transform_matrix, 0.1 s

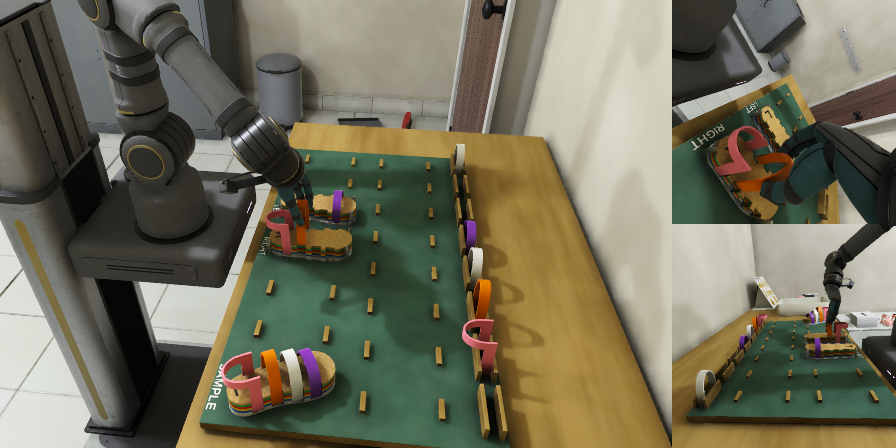R 318 -53 106, 25 0 -97, 0 100 0, 38, tips 13 13 105, 17 64 106, 3 64 105. Base. Camera 448 -791 650, -8 79 -61, 99 10 1
matrix: -0.968 0.003 0.251 0.318 0.003 1.000 0.001 -0.053 -0.251 0.002 -0.968 0.106; gripper: 0.038; thumb: 0.013 0.013 0.105; index: 0.017 0.064 0.106; middle: 0.003 0.064 0.105
base: 0.000 0.000 0.000

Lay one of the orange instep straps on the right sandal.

matrix: -0.969 0.003 0.248 0.319 0.005 1.000 0.008 -0.052 -0.248 0.009 -0.969 0.090; gripper: 0.035; thumb: 0.013 0.015 0.105; index: 0.017 0.062 0.105
